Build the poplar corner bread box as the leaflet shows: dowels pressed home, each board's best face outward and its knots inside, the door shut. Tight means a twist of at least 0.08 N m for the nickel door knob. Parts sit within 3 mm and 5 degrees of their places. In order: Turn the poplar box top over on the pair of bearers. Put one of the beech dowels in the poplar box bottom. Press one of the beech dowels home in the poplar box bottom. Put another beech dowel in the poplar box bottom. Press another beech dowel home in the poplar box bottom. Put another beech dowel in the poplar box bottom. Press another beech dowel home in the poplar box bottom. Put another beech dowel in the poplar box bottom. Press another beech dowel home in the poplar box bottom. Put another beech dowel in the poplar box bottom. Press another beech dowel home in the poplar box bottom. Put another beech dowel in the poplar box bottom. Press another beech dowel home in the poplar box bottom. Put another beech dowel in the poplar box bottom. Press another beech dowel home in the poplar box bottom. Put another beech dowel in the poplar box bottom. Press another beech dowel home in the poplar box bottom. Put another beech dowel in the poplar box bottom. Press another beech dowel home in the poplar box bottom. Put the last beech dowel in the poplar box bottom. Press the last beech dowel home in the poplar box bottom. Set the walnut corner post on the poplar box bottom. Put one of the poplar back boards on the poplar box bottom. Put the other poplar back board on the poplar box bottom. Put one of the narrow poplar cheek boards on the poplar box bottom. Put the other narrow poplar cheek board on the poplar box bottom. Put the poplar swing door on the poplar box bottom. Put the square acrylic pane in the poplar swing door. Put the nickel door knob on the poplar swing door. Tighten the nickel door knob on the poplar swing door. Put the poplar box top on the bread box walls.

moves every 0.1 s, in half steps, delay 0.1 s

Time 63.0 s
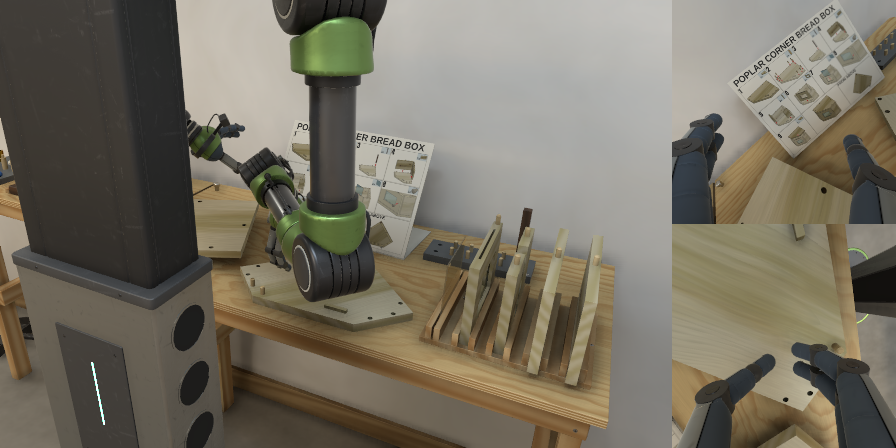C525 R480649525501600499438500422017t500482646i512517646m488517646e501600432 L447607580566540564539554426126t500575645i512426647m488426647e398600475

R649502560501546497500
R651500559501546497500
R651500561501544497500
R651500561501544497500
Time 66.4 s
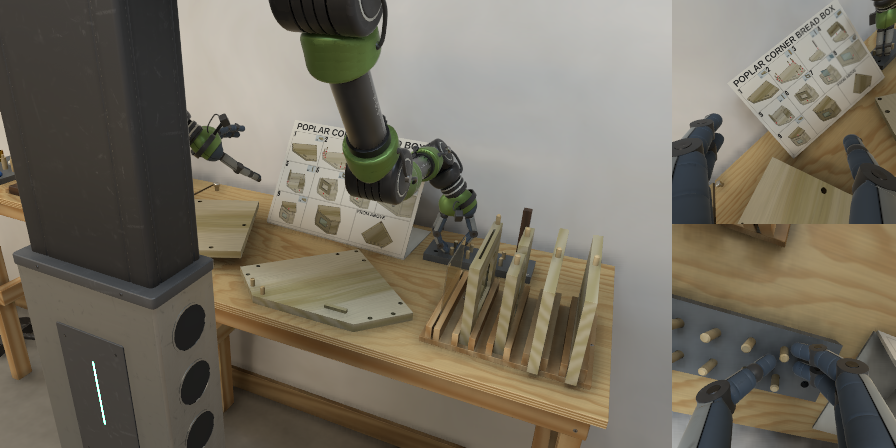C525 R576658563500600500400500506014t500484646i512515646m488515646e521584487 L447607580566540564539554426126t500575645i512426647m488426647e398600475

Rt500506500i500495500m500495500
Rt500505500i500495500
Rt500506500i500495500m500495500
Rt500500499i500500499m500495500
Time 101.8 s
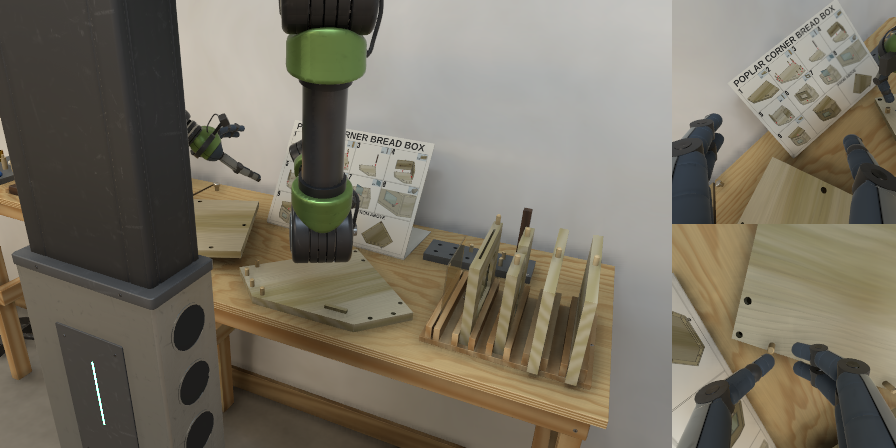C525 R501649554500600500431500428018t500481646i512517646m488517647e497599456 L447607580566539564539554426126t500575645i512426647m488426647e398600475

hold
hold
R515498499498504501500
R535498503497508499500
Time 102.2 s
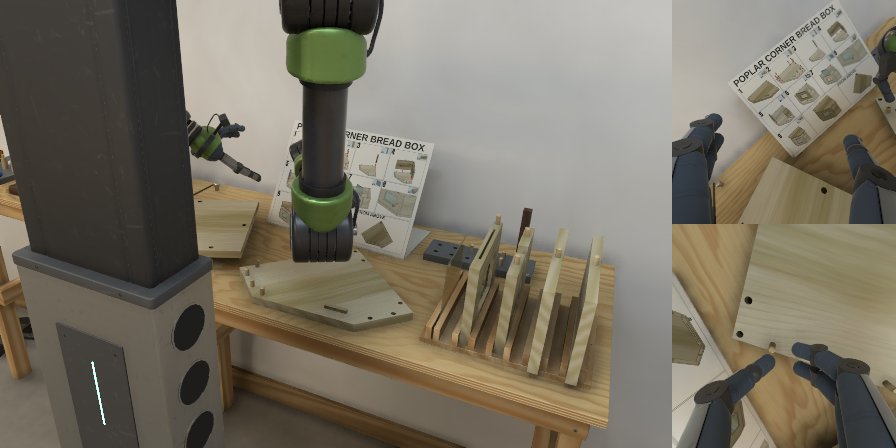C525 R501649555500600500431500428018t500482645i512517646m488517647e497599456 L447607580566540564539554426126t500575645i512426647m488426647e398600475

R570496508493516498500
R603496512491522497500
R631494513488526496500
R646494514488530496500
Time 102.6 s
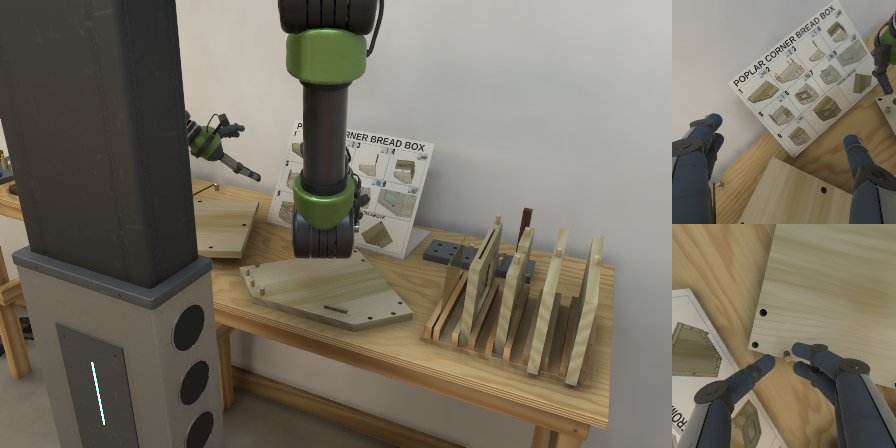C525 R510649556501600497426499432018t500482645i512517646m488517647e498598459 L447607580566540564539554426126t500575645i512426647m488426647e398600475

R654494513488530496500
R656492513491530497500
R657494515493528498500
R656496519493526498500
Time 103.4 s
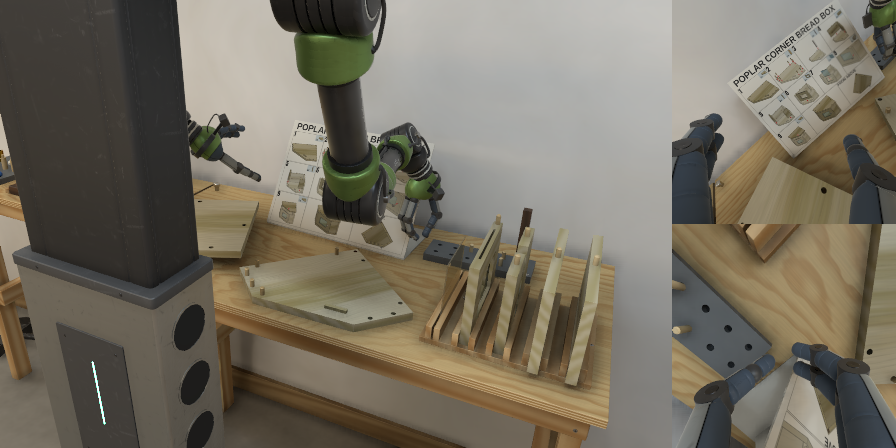C525 R557648562500599488410494457018t500482645i512517646m488517647e513590480 L447607580566540564539554426126t500575645i512426647m488426647e398600475

R639510525516522499500
R623510520518518498500
R593508513516514499500
R566506507514508497500
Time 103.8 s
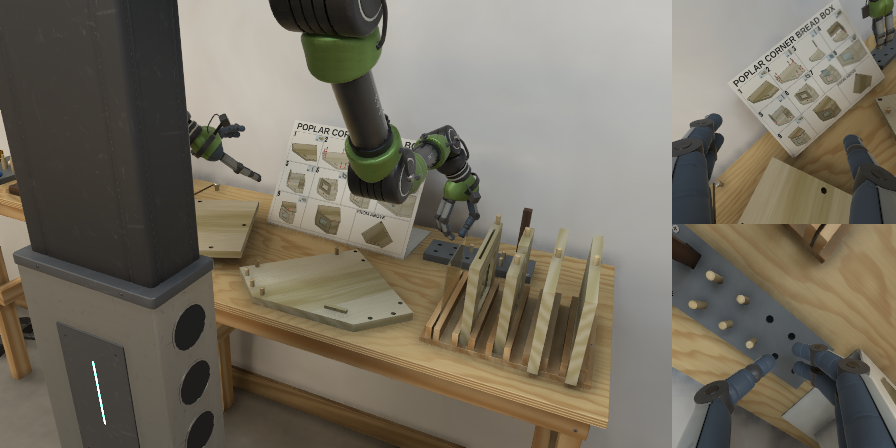C525 R580650566499600494405497468018t500482645i512517646m488517647e524583488 L447607580566540564539554426126t500575645i512426647m488426647e398600475

R537504502
hold
R504498501502502499500
hold
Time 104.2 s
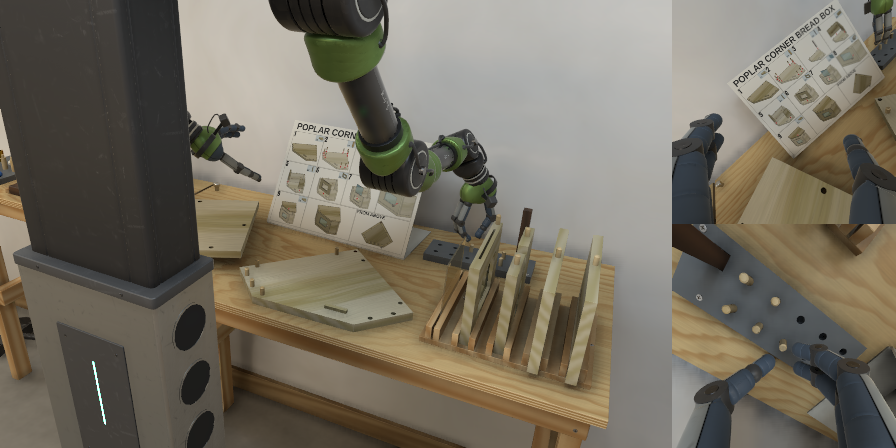C525 R589651568499600500404499471018t500482645i512517646m488517647e528581489 L447607580566540564539554426126t500575645i512426647m488426647e398600475

R499498498
hold
hold
R499504498
R497510499
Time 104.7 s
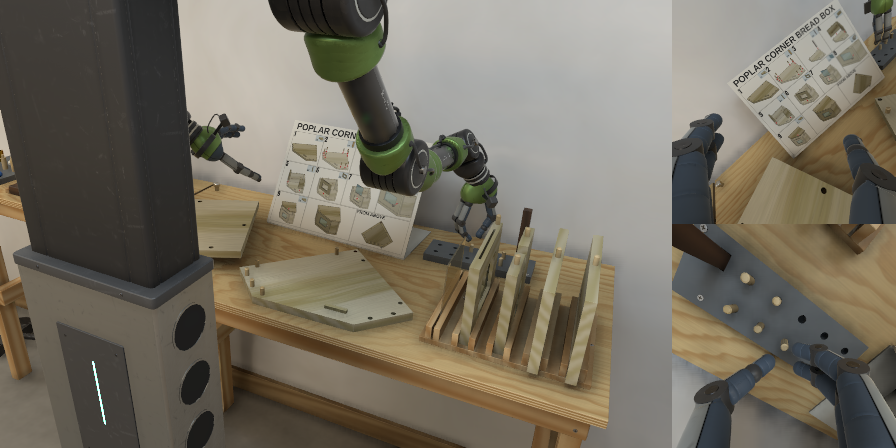C525 R589651568499600500404499472018t500482645i512517646m488517647e528581489 L447607580566540564539554426126t500575645i512426647m488426647e398600475

R497522499
R497530499
R497534497
R499528498
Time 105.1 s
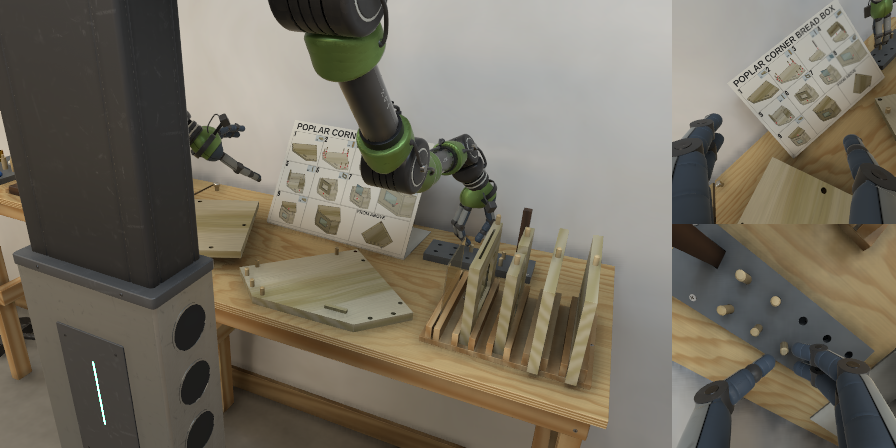C525 R589655568499600500404499472018t500482645i512517646m488517647e529580490 L447607580566540564539554426126t500575645i512426647m488426647e398600475

R499518498
R499508498
hold
Rt500504500i500496500m500496500
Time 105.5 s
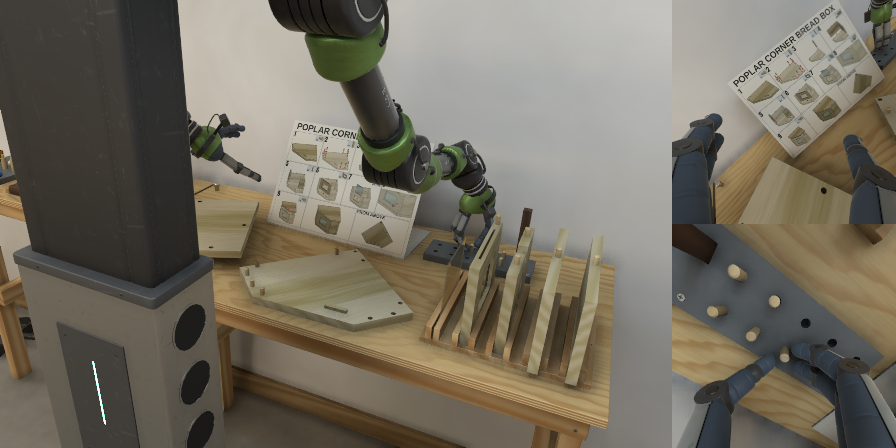C525 R589658568499600500404499472018t500482645i512517646m488517647e529579491 L447607580566540564539554426126t500575645i512426647m488426647e398600475

Rt500505500i500495500m500495500
Ri500495500m500495500
Rt500505500i500495500m500495500
Rt500505500i500495500m500495500
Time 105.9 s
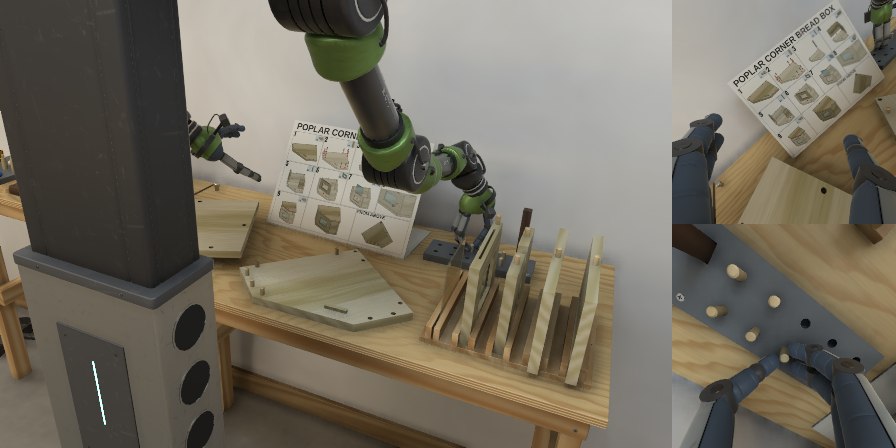C525 R589658568499600500404499472009t500486645i512512647m488512647e529579491 L447607580566540564539554426126t500575645i512426647m488426647e398600475

Rt500505500i500495500m500495500
Rt500499500i500499500m500495500
Rt500501499i500498499m500499499
Rt500505498i500495498m500498499
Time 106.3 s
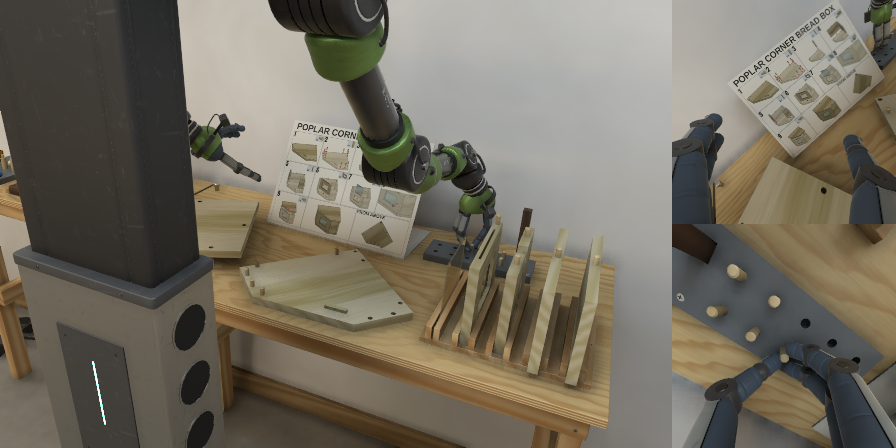C525 R589658568499600500404499472003t500488646i512510647m488507647e529579491 L447607580566540564539554426126t500575645i512426647m488426647e398600475

Rt500507497m500498498
Rt500506498i500495498m500498499
hold
Ri500494498
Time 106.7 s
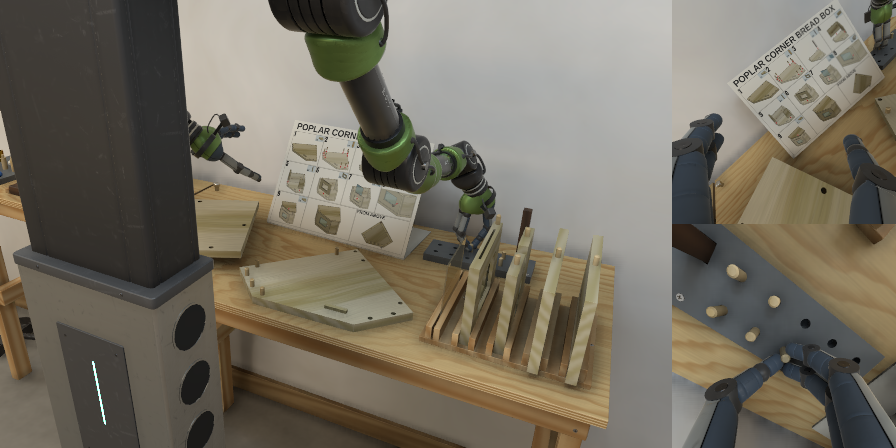C525 R589658568499600500404499472000t500491645i512511647m488505645e529579491 L447607580566540564539554426126t500575645i512426647m488426647e398600475

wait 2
R499494498
R499490498
R499480498
R497470497
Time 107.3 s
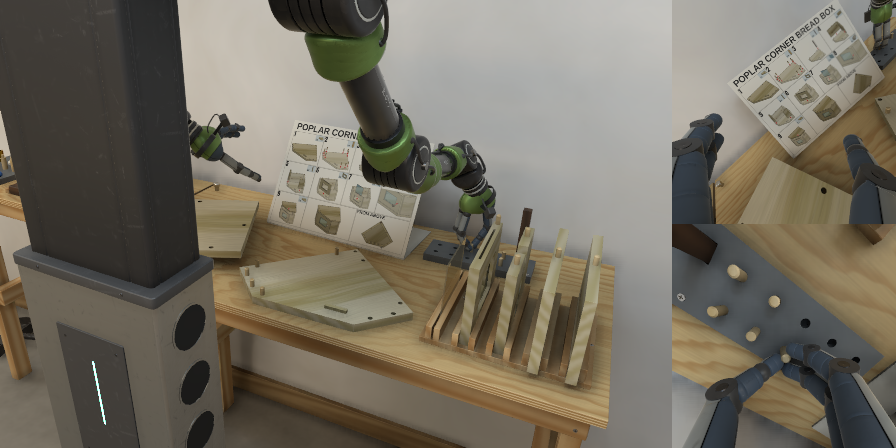C525 R589657568499600500404499472000t500491645i512511647m488505645e529579491 L447607580566540564539554426126t500575645i512426647m488426647e398600475

R489458498500498500500
R475448496497494499500
R445450493494488502500t500503499i500493497
R414456489491482503500
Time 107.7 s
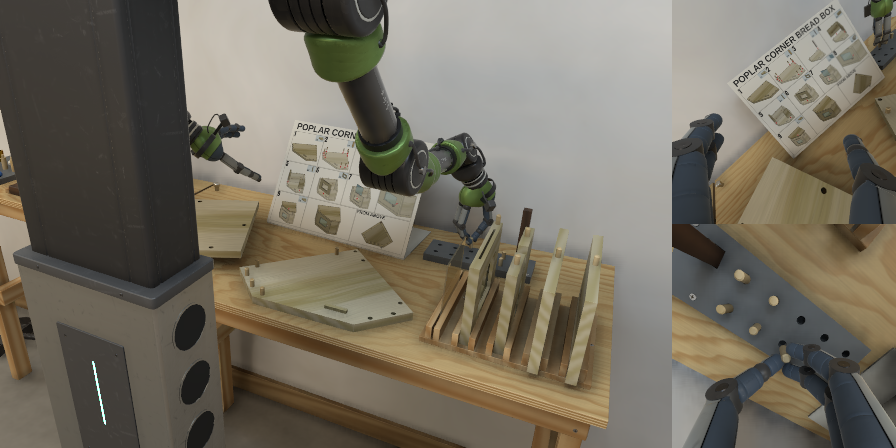C525 R587652568500600500404500471000t500491645i512511647m488505645e527581489 L447607580566540564539554426126t500575645i512426647m488426647e398600475

R385466484489476504500
R364474478491470503500
R354484473492464503500
R349490473497462503500
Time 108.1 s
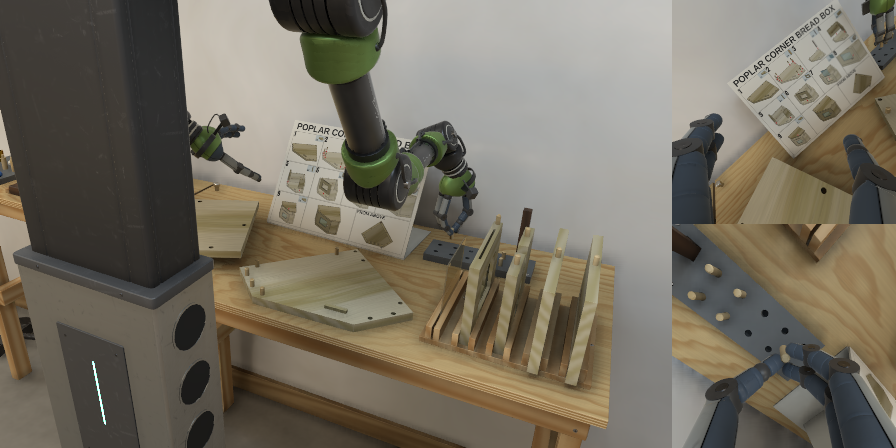C525 R572646566499600495408497460000t500491645i512510647m488505645e519587483 L447607580566540564539554426126t500575645i512426647m488426647e398600475

R346496476501460502500
R346502480503458503500
R346508487505456503500
R348512494507454502500
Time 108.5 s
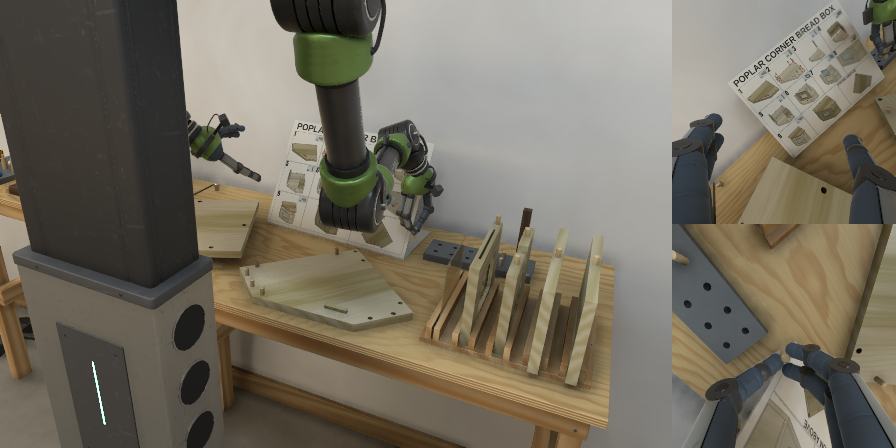C525 R548645563499600494419496442000t500491645i512510647m488505645e509594473 L447607580566540564539554426126t500575645i512426647m488426647e398600475

R353516501509454501500
R362520504509456501500
R389524503507466502500
R420528501504474501500
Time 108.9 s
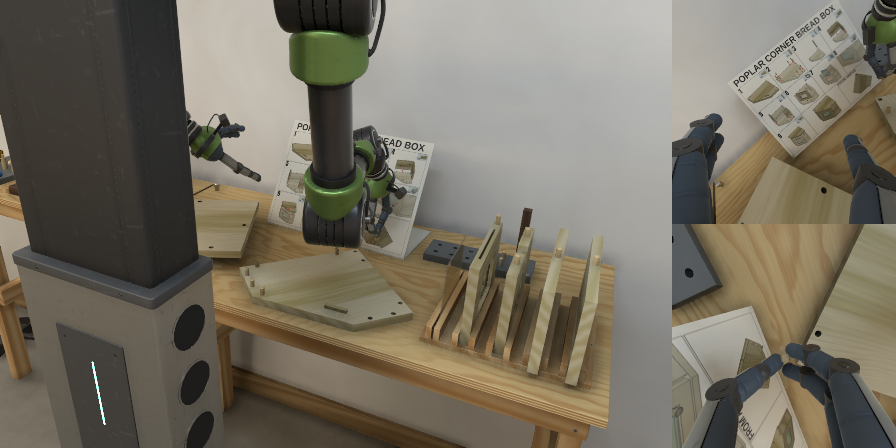C525 R525648563500600498436498423000t500491645i512510647m488505645e502597465 L447607580566540564539554426126t500575645i512426647m488426647e398600475

R454528501
R478524499503492501500
R491516499
hold
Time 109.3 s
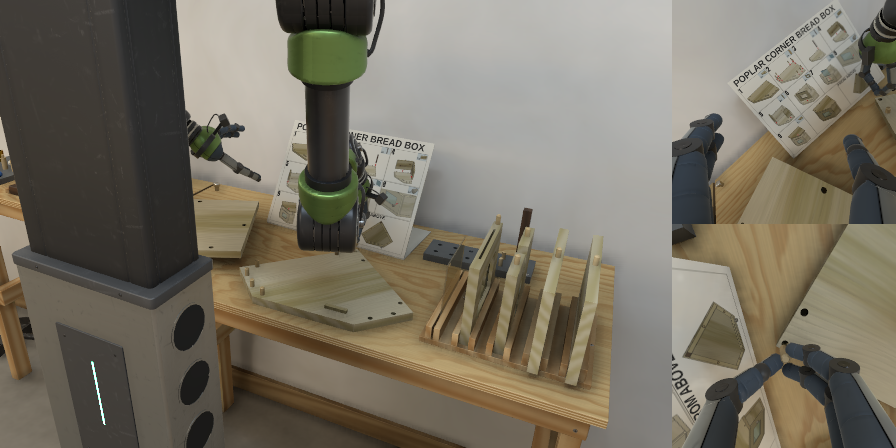C525 R515652563500600500445500417000t500491645i512510647m488505645e500598463 L447607580566540564539554426126t500575645i512426647m488426647e398600475

R499502498
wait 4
R501500497
R501502496
R501508496
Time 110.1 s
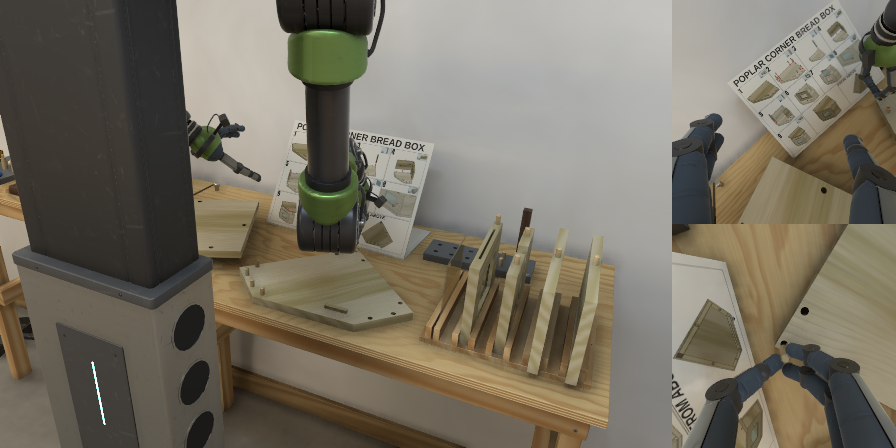C525 R515653563500600500445500416000t500491645i512510647m488505645e500598462 L447607580566540564539554426126t500575645i512426647m488426647e398600475

R501512496
R501518496
R501520497
R501520497
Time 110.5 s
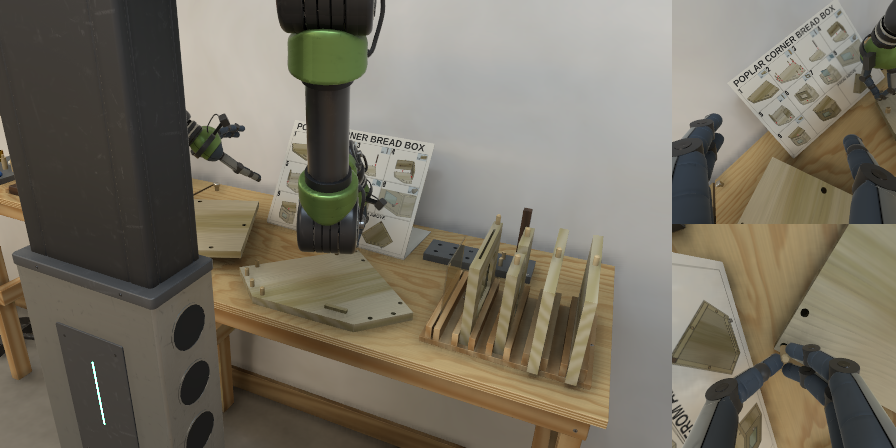C525 R515655563500600500445500417000t500491645i512510647m488505645e500598462 L447607580566540564539554426126t500575645i512426647m488426647e398600475

R501516497t500502499i500494498
R499510498t500501500i500498499
Rt500499500i500501500m500501500
Rt500498500i500503500m500503500
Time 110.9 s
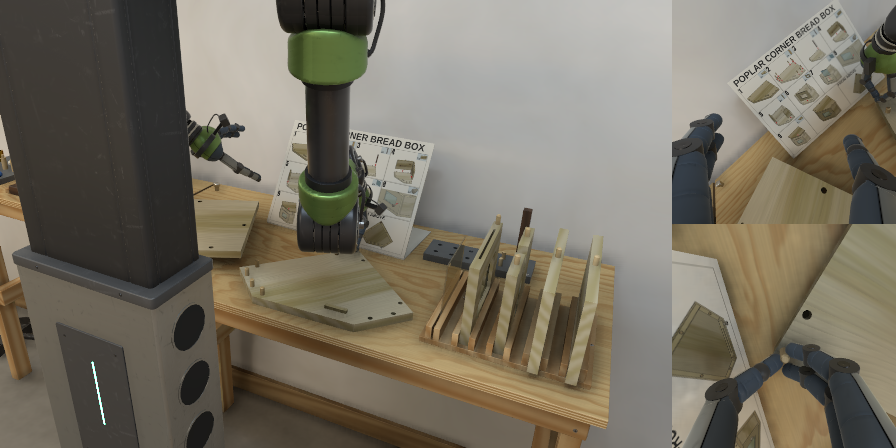C525 R515658563500600500445500416000t500490645i512510647m488505645e500598462 L447607580566540564539554426126t500575645i512426647m488426647e398600475

Rt500497500i500504500m500504500
Rt500496500i500505500m500505500
Rt500494500i500505500m500508501
Rm500508501
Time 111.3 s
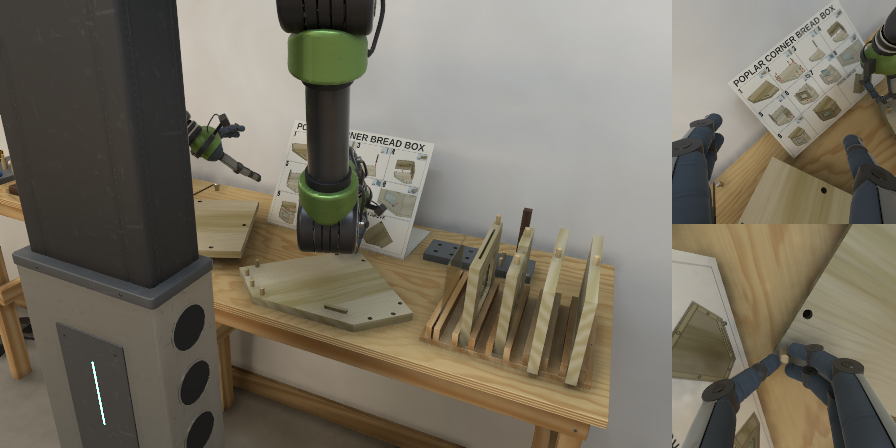C525 R515658563500600500445500416008t500486645i512515647m488509645e500598462 L447607580566540564539554426126t500575645i512426647m488426647e398600475

Rm500506501
Rm500504501
R501496497
R501482497
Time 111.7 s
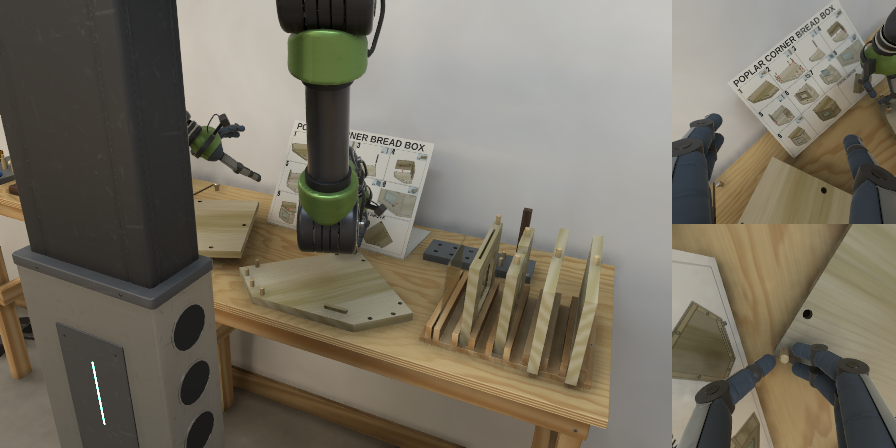C525 R515658563500600500445500416017t500482645i512517647m488516646e500598462 L447607580566540564539554426126t500575645i512426647m488426647e398600475

R499468498
R498462494i500499500
R496466487
R492478477
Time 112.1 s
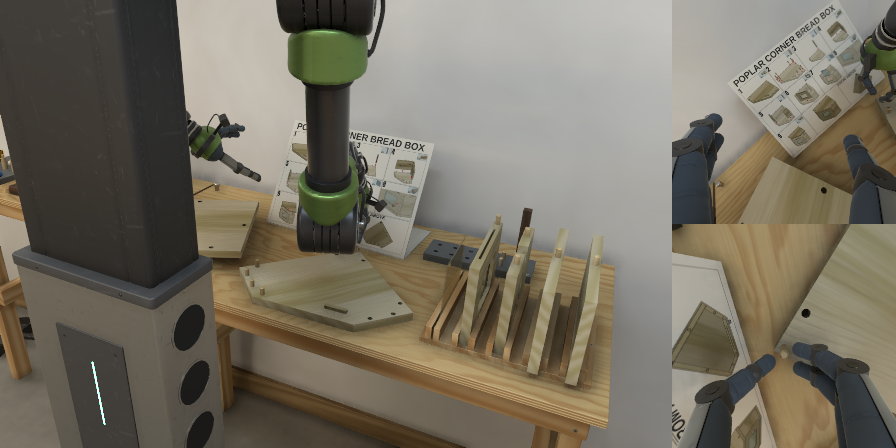C525 R515655563500600500445500417017t500482645i512517647m488517646e500598462 L447607580566540564539554426126t500575645i512426647m488426647e398600475

R493490473
R494504475
R496516482
R497526491
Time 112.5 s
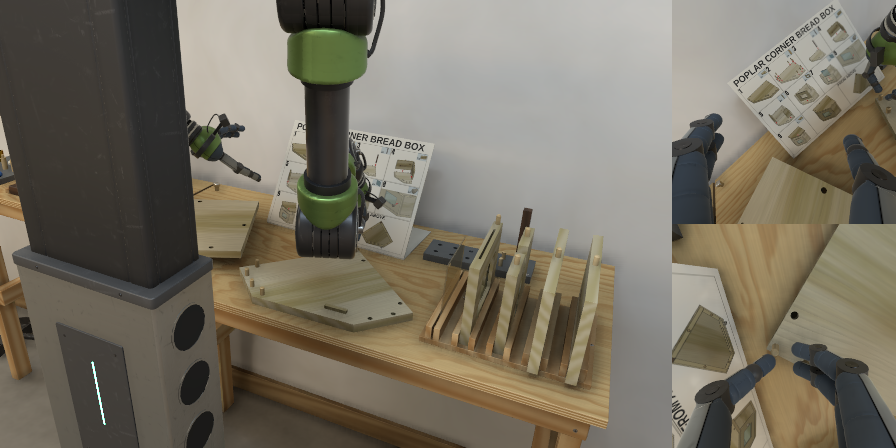C525 R514653559500600500445500416017t500482645i512517647m488517646e499599458 L447607580566540564539554426126t500575645i512426647m488426647e398600475

R498532494
R499534496
R498538494
R497538492t500497502
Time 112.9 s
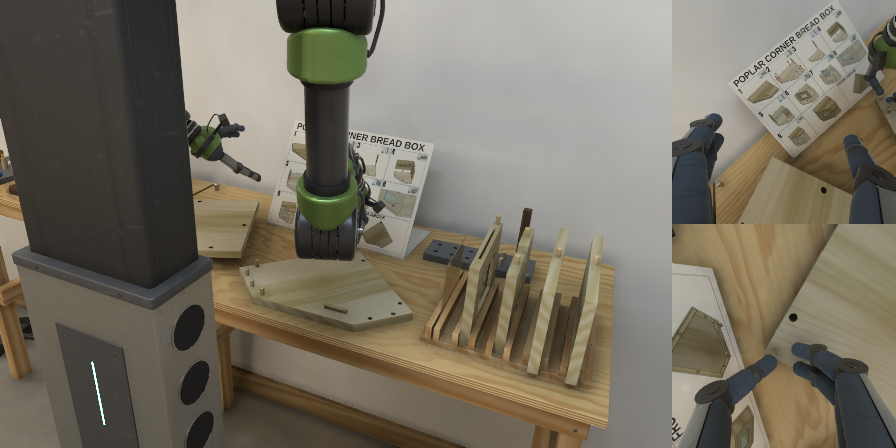C525 R514655559500600502445502417015t500484644i512517647m488517646e499599458 L447606580566539564539554426126t500575645i512426647m488426647e398600475

R497532491t500496503
R496512489t500494504
R496490489
R497472491t500493504
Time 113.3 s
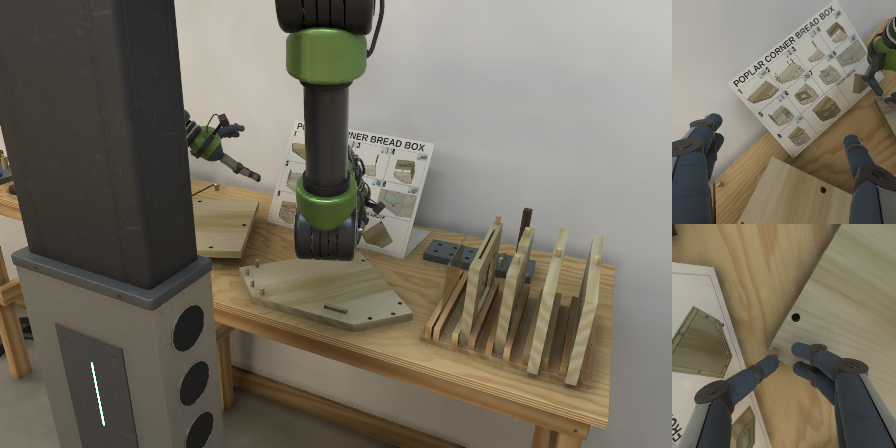C525 R514655560501600503445503417014t500485643i512517647m488517647e499599458 L447607580566539564539554426126t500575645i512426647m488426647e398600475

R498460494
R501460497t500498501
Rt500502499
hold
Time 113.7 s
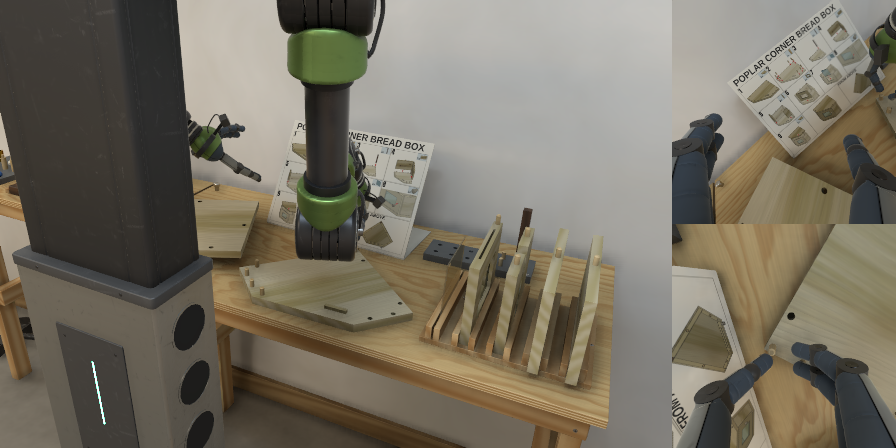C525 R513651559500600500445500416020t500479647i512517647m488517647e499599457 L447607581566540564539554426126t500575645i512426647m488426647e398600475

Rt500503499
R499498498
hold
R501500497
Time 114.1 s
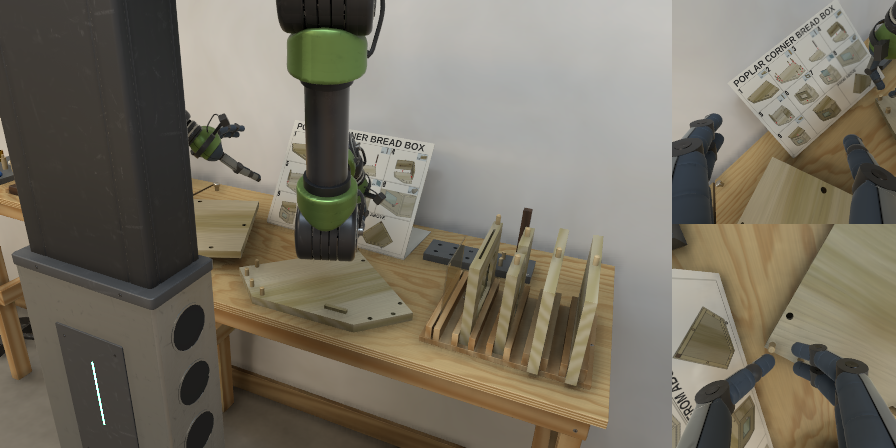C525 R513649559500600500445500416018t500482646i512517647m488517647e499599458 L447607580566540564539554426126t500575645i512426647m488426647e398600475

R516498497500504500500
R537498496499510498500
R574498494497518497500
R609498493495524497500
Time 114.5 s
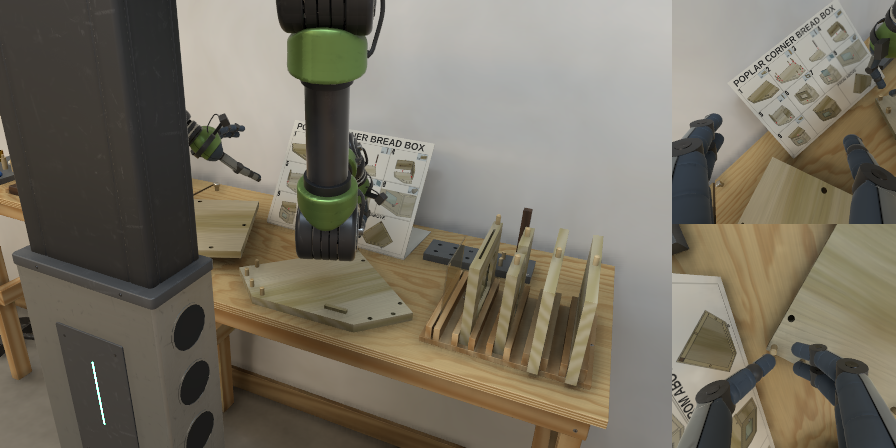C525 R515649558500600500444500417017t500482646i512517647m488517647e500599458 L447607580566540564539554426126t500575645i512426647m488426647e398600475

R638496491493530498500
R654496493495534497500
R660498493495534497500
R663498496497532497500
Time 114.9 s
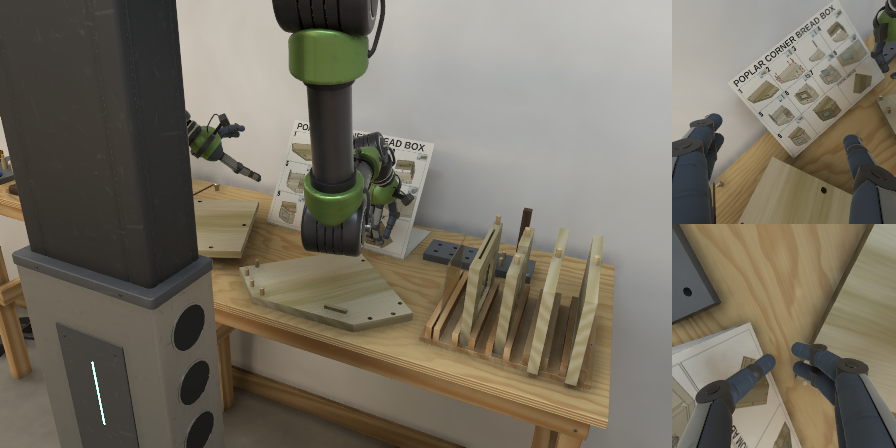C525 R534649557501600497432498427017t500482646i512517647m488517647e503598462 L447607580566540564539554426126t500575645i512426647m488426647e398600475

R663498496497530499500
R663498496499528498500
R663500494502528499500
R661502490506528498500
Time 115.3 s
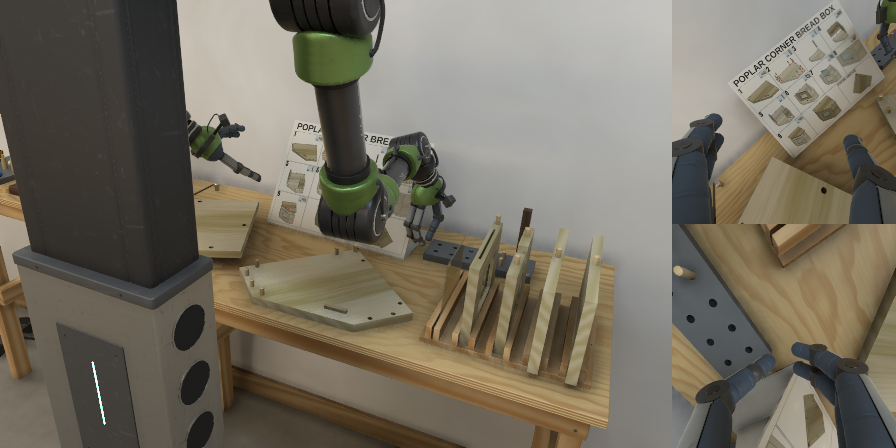C525 R563649557500600495420497441017t500482646i512517647m488517647e514594471 L447607580566540564539554426126t500575645i512426647m488426647e398600475

R651504485508526499500
R633506483508522499500
R602506485506516498500
R570504489506512498500
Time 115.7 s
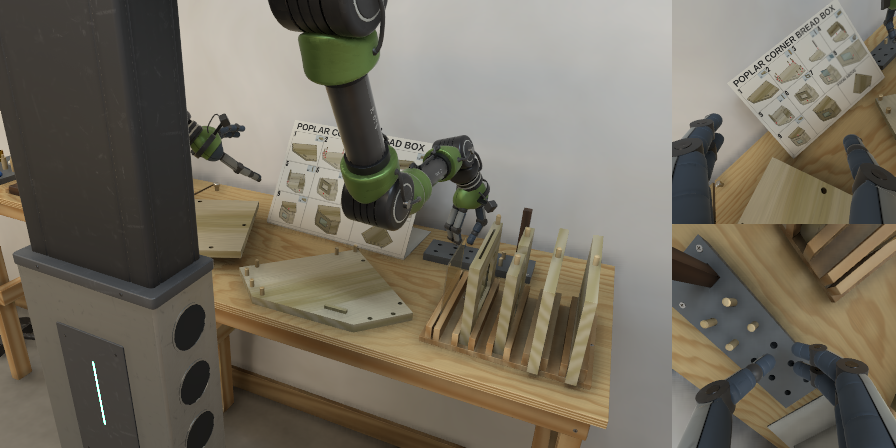C525 R584650555499600498413498451017t500482646i512517647m488517647e522590475 L447607580566540564539554426126t500575645i512426647m488426647e398600475

R540502493
hold
hold
hold
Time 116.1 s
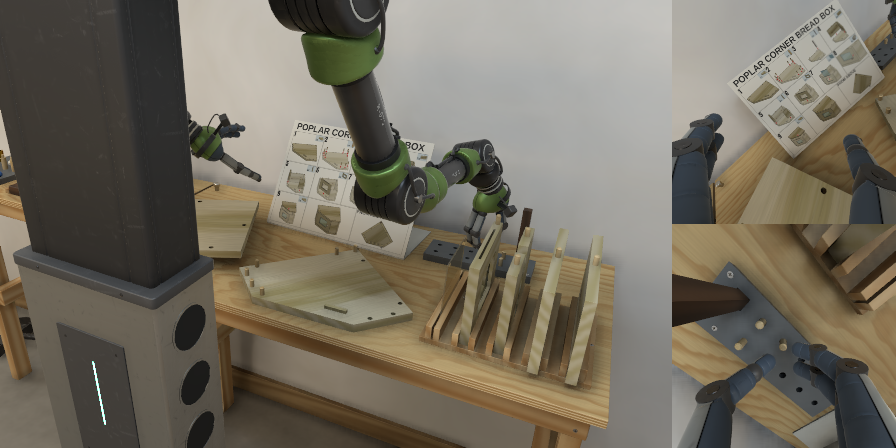C525 R593651554500600500410500456017t500482646i512517647m488517647e526588477 L447607580566540564539554426126t500575645i512426647m488426647e398600475

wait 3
R497504499
R497510499
R497522499
R499532498
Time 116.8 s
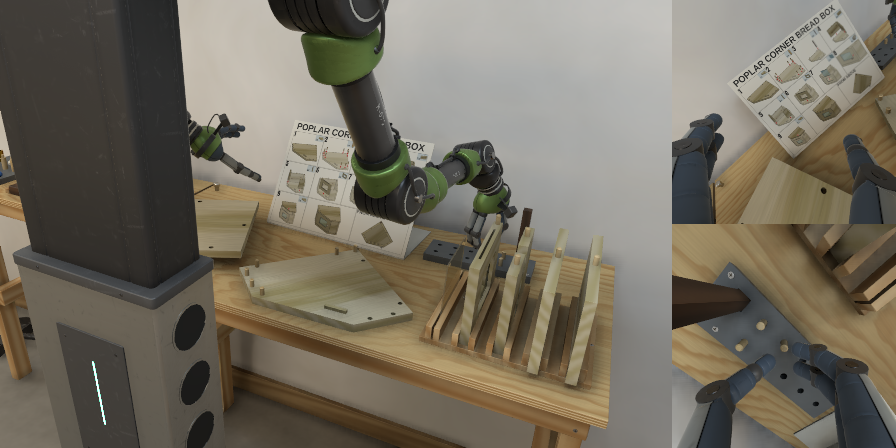C525 R593651554500600501410500456017t500482646i512517647m488517647e526588477 L447607580566540564539554426126t500575645i512426647m488426647e398600475

R499534498
R499528498
R500518500500500500500
hold
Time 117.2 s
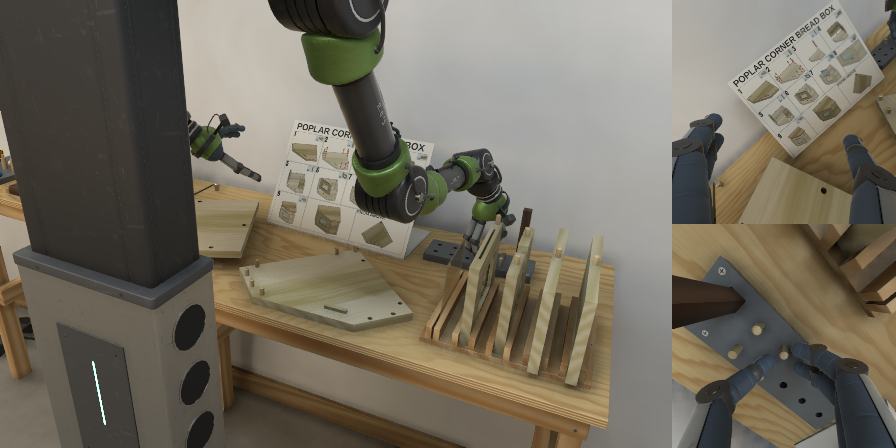C525 R593656554500600500410500456017t500482646i512517647m488517647e526588477 L447607580566540564539554426126t500575645i512426647m488426647e398600475

hold
Rt500505499i500495499m500496500
R497498499t500506499i500494499m500495500
Rt500506500i500494500m500495500
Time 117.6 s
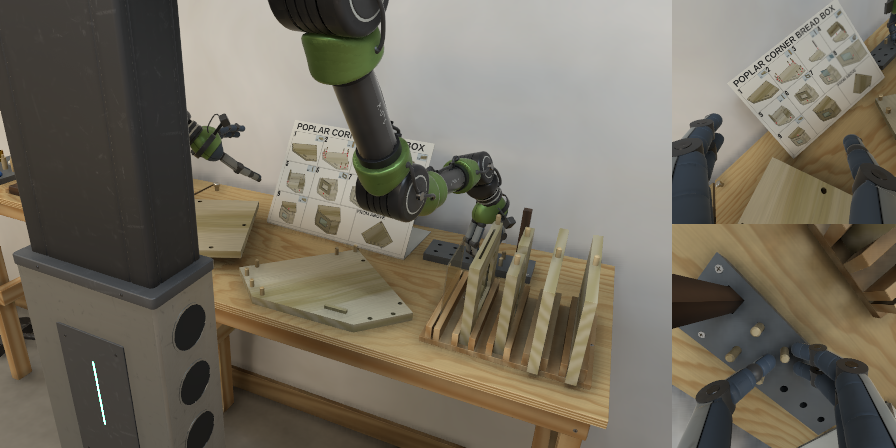C525 R593658554500600500410500456016t500483646i512516647m488516647e527588478 L447607580566540564539554426126t500575645i512426647m488426647e398600475

Rt500505500i500495500m500495500
Rt500504500i500495500m500495500
Rt500501500i500499500m500495500
Rm500495500
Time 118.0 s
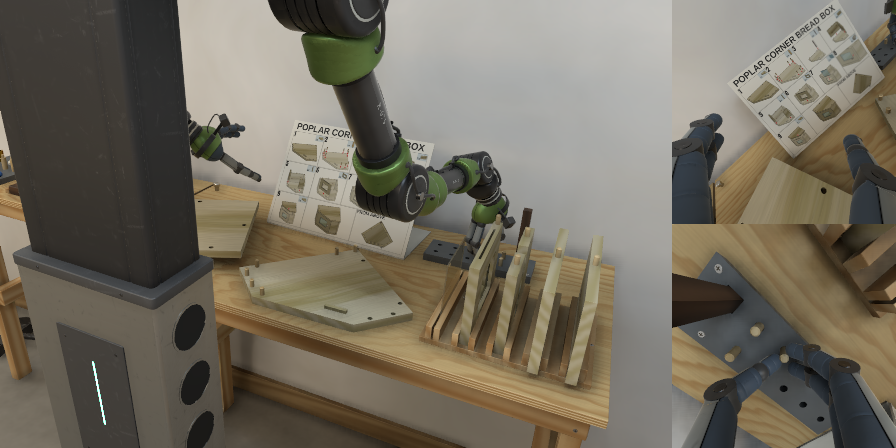C525 R593658554500600500410500456004t500489646i512510647m488510647e527588478 L447607580566540564539554426126t500575645i512426647m488426647e398600475

Rt500502499i500498499m500499499
Rt500506498i500495498m500498499
Ri500494498m500498499
Rm500498499
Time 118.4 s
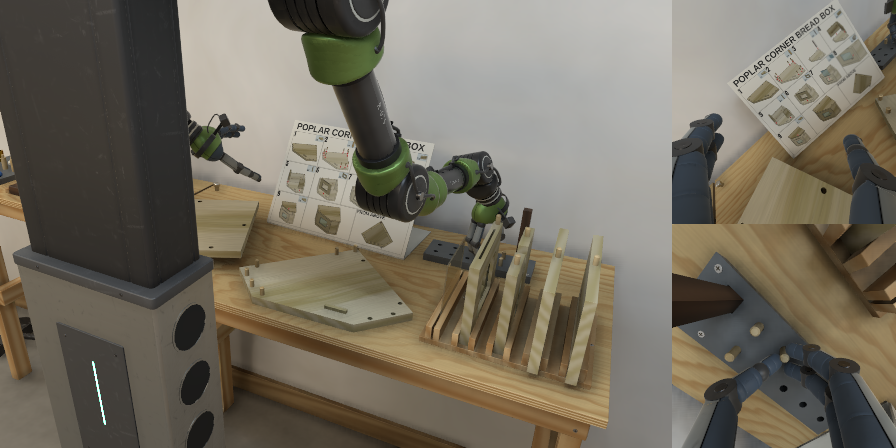C525 R593658554500600500410500456001t500490645i512510647m488506646e527588478 L447607580566540564539554426126t500575645i512426647m488426647e398600475

Ri500493497
hold
hold
R499494498
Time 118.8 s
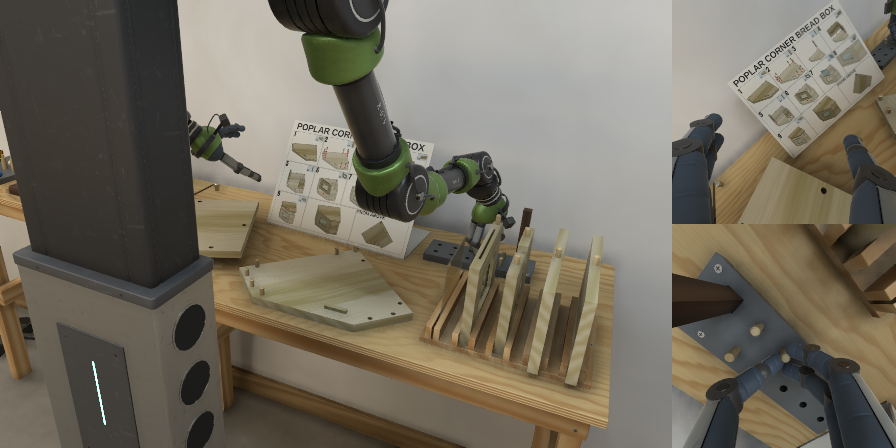C525 R593658554500600500410500456000t500491645i512510647m488505645e527588478 L447607580566540564539554426126t500575645i512426647m488426647e398600475

R499490498
R499480498
R497472497
R491460497500498500500
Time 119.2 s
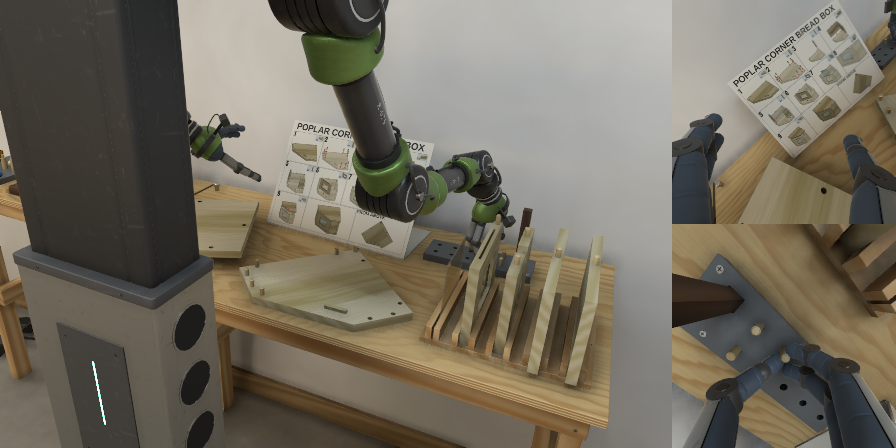C525 R593657554500600500410500456000t500491645i512510647m488504645e527588477 L447607580566540564539554426126t500575645i512426647m488426647e398600475

R476452498500496500500
R446454497498490501500
R414464495498484501500
R384478493497478499500
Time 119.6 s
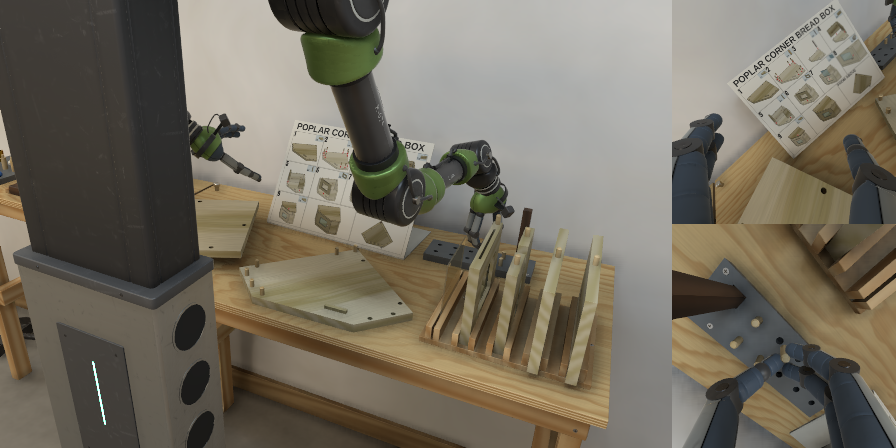C525 R590650554500600500411500454000t500491645i512510647m488504645e524590475 L447607580566540564539554426126t500575645i512426647m488426647e398600475

R362488492497472499500
R351496491500470500500
R346500493500470500500
R345502491501470502500
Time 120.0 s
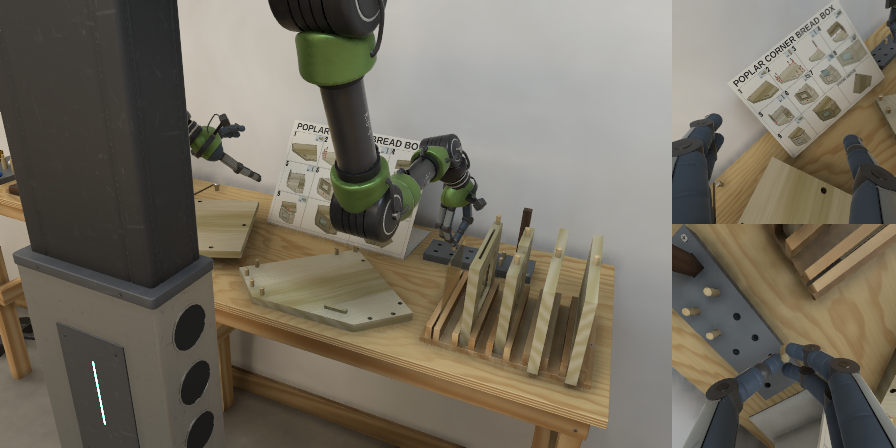C525 R571648554501600499418500443000t500491645i512510647m488504645e514595468 L447607580566540564539554426126t500575645i512426647m488426647e398600475

R345502491501468502500
R347502490501468502500
R347504490501468502500
R351504491501470502500
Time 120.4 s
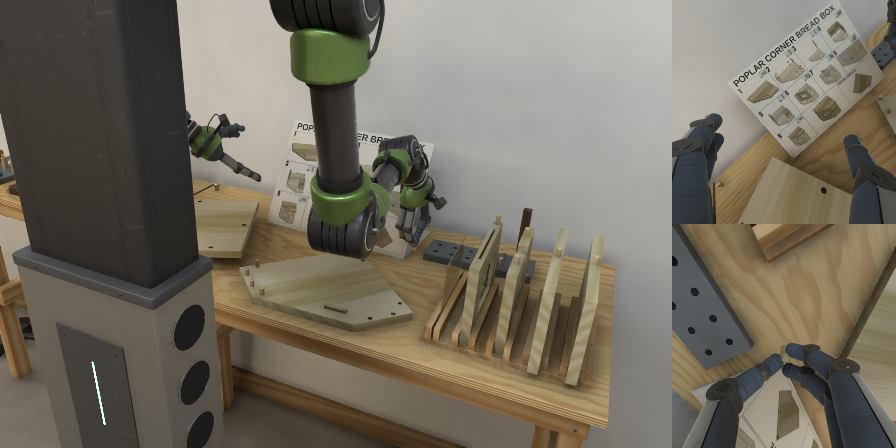C525 R547648553501600500429500430000t500491645i512510647m488504645e505598459 L447607580566540564539554426126t500575645i512426647m488426647e398600475

R362506492501470502500
R390512493501476502500
R422520493501482502500
R454524496
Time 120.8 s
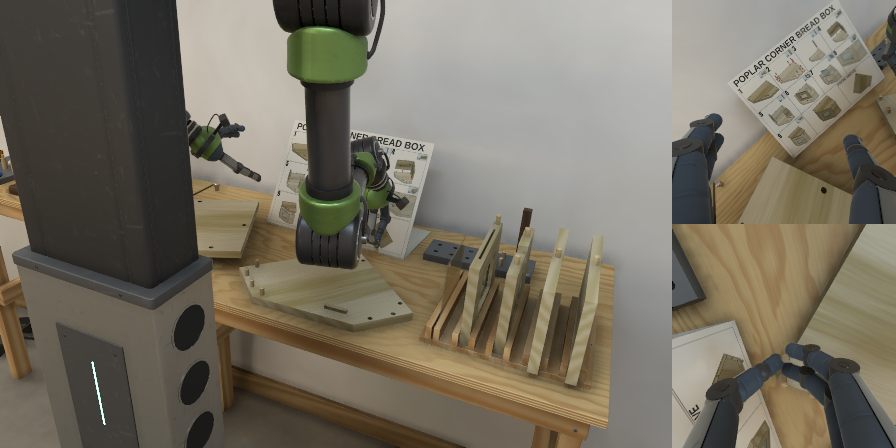C525 R525649552501600500441500419000t500491645i512510647m488504645e501600453 L447607580566540564539554426126t500575645i512426647m488426647e398600475

R478522497
hold
R497506499
R499502498
